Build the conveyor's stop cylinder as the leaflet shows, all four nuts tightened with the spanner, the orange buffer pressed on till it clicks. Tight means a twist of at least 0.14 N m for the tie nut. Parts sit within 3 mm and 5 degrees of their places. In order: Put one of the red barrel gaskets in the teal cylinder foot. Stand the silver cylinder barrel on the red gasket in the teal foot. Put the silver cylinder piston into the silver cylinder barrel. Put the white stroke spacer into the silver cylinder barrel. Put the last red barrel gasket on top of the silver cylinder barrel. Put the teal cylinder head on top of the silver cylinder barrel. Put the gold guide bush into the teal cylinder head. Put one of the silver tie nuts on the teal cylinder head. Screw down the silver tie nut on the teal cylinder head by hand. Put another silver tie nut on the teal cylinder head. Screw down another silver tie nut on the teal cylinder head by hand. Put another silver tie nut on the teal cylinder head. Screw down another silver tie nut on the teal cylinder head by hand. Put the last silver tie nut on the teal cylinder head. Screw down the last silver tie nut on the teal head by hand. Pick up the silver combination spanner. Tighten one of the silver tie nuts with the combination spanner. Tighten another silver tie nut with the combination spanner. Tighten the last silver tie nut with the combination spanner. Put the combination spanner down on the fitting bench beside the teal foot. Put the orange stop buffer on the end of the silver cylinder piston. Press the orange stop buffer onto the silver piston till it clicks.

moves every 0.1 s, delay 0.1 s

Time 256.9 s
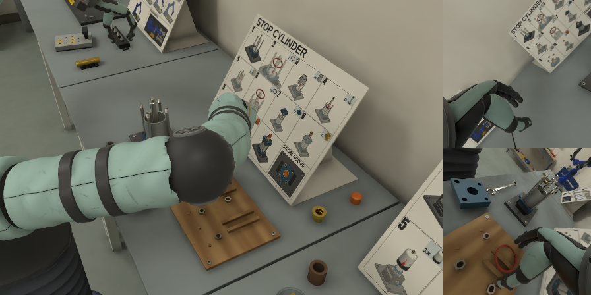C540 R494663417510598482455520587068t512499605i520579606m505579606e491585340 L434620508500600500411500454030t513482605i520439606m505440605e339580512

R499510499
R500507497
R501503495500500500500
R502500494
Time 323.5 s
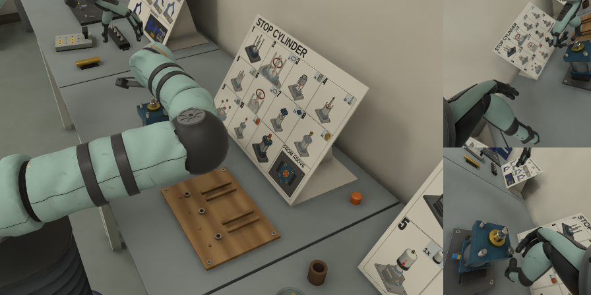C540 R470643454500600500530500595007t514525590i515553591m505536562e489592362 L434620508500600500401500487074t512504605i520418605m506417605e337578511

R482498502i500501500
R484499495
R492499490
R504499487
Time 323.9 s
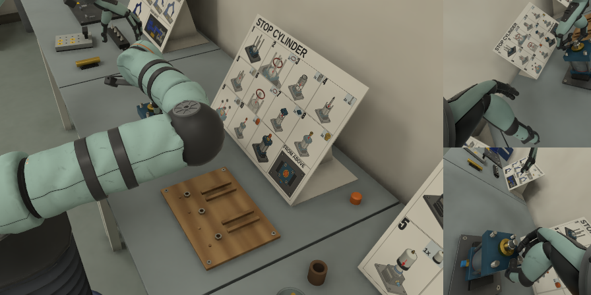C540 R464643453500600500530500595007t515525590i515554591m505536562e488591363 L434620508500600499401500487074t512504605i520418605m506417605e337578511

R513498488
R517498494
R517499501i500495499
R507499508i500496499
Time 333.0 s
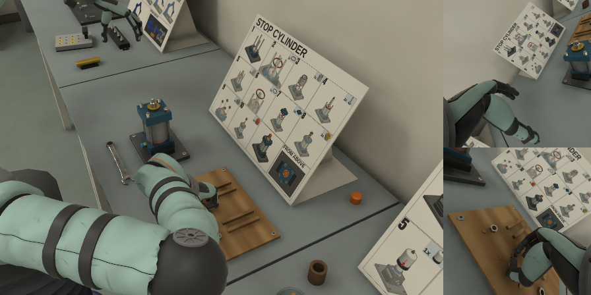C540 R489672397499600500577501564004t515526590i515550591m505536561e488601314 L434620508500600500401500487074t512504605i520418605m506417605e337578511

R499500500m500500498
Rt500501500i500498500
hold
hold
hold
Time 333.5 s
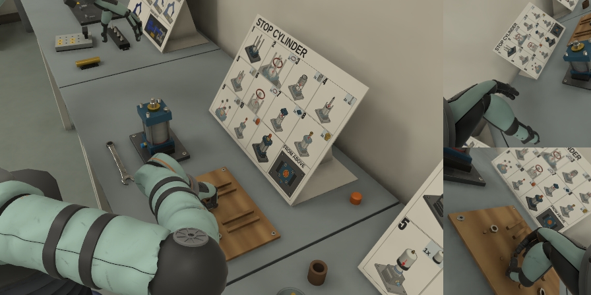C540 R489672398500600500577500564004t514526590i515549591m505536559e488602315 L434620508500600500401500487074t512504605i520418605m506417605e337578511

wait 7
R499499499
hold
hold
R499496499
R499491499
R500487499
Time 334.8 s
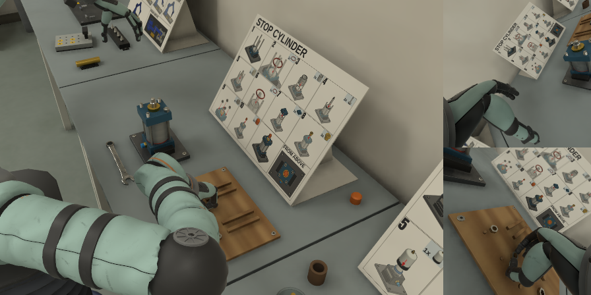C540 R489671398500600500577500564004t514526590i515549591m505536559e488601314 L434620508500600500401500487074t512504605i520418605m506417605e337578511

R499483501500498500500t501502499
R495474506500496499500
R491466512500494500500
R486464521500492500500
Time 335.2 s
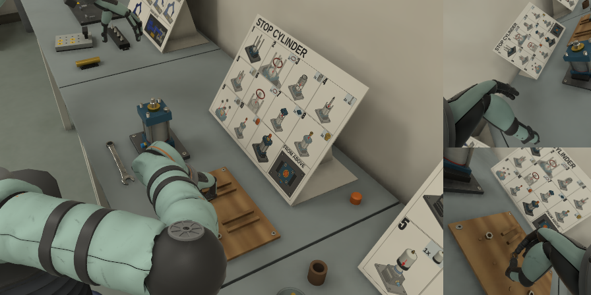C540 R487662400500600500574500567004t515526590i515549591m505536559e488594315 L434620508500600500401500487074t512504605i520418605m506417605e337578511

R482464529500492500500
R480465532500492500500
R479465532500492500500e503479532
R479465532500492500500e501478532
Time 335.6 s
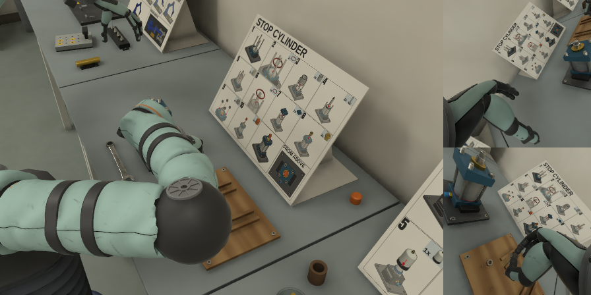C540 R480647413500600500565500576004t515526590i515549591m505536559e490586328 L434620508500600500401500487074t512504605i520418605m506417605e337578511

R479465532500491500500e499479531
R479466532501492500500
R479466532501492500500
R478469534500491500500
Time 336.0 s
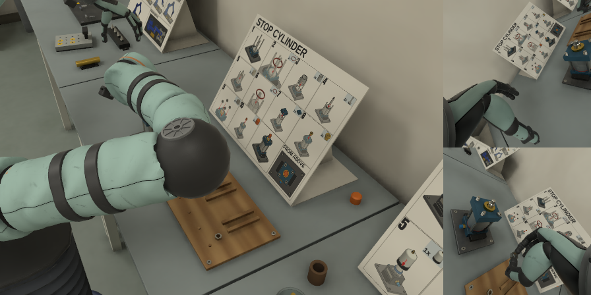C540 R470632428501600499555500583004t515526590i515549591m505536559e488576342 L434620508500600500401500487074t512504605i520418605m506417605e337578511

R476476536500491500500
R475490538501491500500
R475505539501490500500
R476516538501491500500
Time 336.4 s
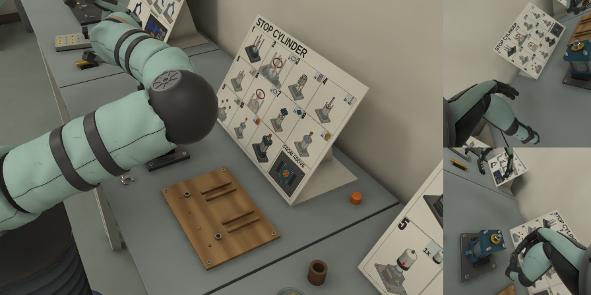C540 R460625445501600499543501590004t515526590i515549591m505536559e485575361 L434620508500600500401500487074t512504605i520418605m506417605e337578511

R479522533502492500500
R485524523502493500500
R491523512501495500500
R496517504
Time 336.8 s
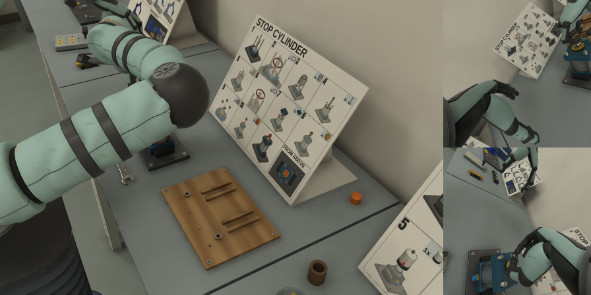C540 R452635458501600499532501595004t515526590i515549591m505536559e483583373 L434620508500600500401500487074t512504605i520418605m506417605e337578511

R499510499501499500500
R500504498
hold
hold
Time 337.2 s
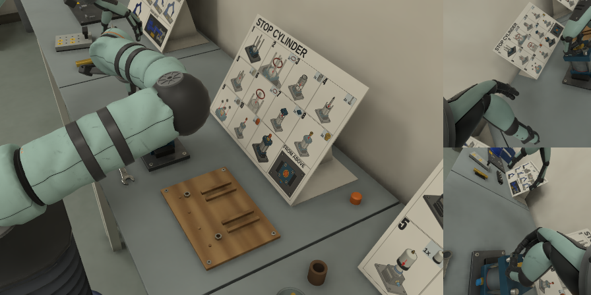C540 R451639459501600500530500595004t515526590i515549591m505536559e483585373 L434620508500600500401500487074t512504605i520418605m506417605e337578511

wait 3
R500498498
hold
hold
R500500497
R501502497t499501500i500497499
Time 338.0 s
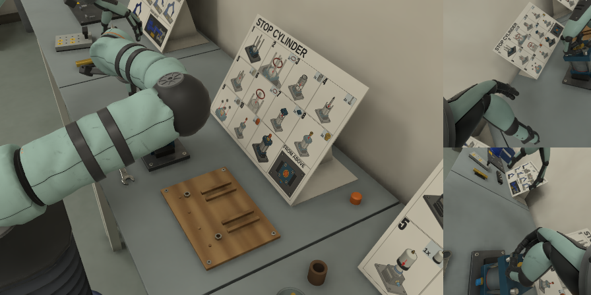C540 R452639458501600500530500595004t515526590i515549591m505536559e483585373 L434620508500600500401500487074t512504605i520418605m506417605e337578511

R501504497501500501500
R500505498
R500505498
R500504498
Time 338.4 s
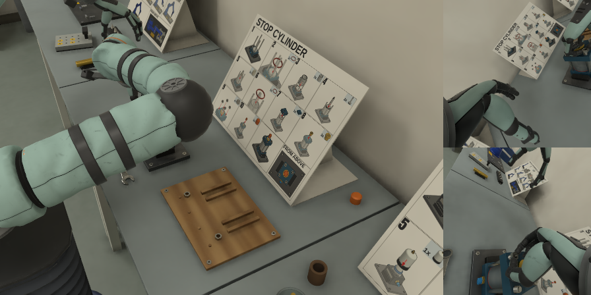C540 R452642458500600501530500595004t514526590i515549592m505536559e484587372 L434620508500600500401500487074t512504605i520418605m506417605e337578511

hold
R499499498t501502500
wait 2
Rt500501500i500499500
Rt499500500i500499500
Rt500499500i500501500
Rt500498500i500502500
Rt500497500i500502499
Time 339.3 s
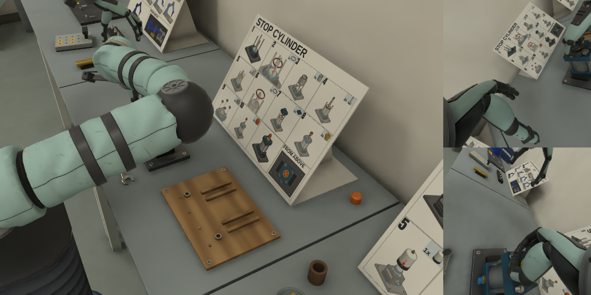C540 R452642458500600500530500595007t514524591i515551592m505536559e484588372 L434620508500600500401500487074t512504605i520418605m506417605e337578511

hold
Rt500499500
Rt500501500
Ri500502501m500500501
Rm500500502
R501499498499500496500m500500503
R503499496497500490500
R503498496495500486500
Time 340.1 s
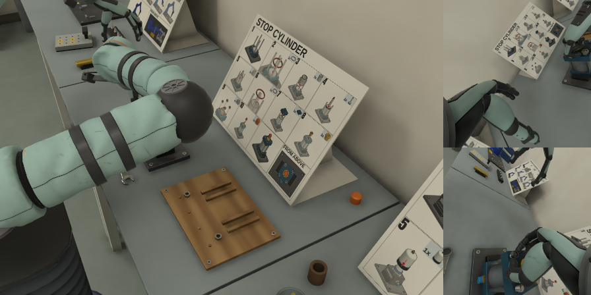C540 R453643457507600498530500595007t514525591i515553592m505536561e483586374 L434620508500600500401500487074t512504605i520418605m506417605e337578511

R503498497495500485500
R503498499497500488500
R503499503
R498499506m500500501
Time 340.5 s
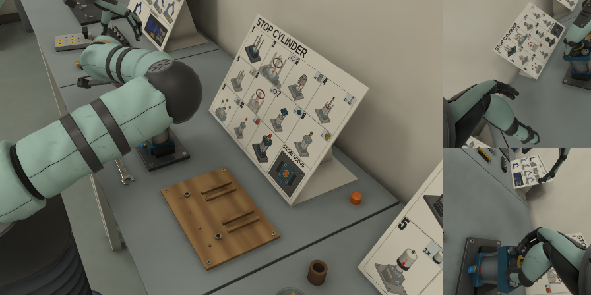C540 R455642458523597493530500595007t514525591i515553592m505536562e479582378 L434620508500600500401500487074t512504605i520418605m506417605e337578511

R490499507
R485498504
R482498498500500500500t502502499
R487498493t504503498
